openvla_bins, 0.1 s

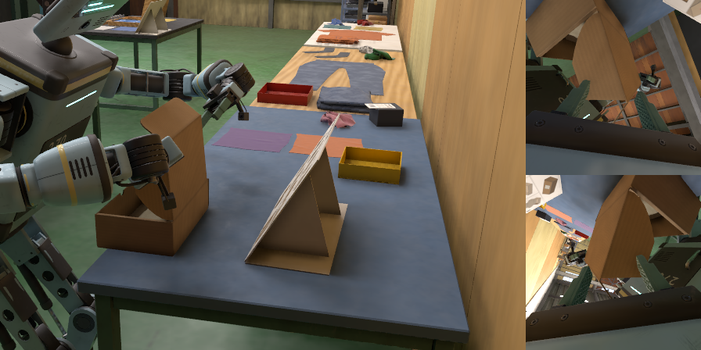R -217 -17 1288, -5 7 100, -80 60 -8, 71. L -147 -145 1637, -38 65 -66, 65 -32 -69, 72. Base. Camera 662, 3 -94 -34

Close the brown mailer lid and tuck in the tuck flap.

128 124 127 134 128 118 171 128 124 127 120 134 122 166 128 128 128
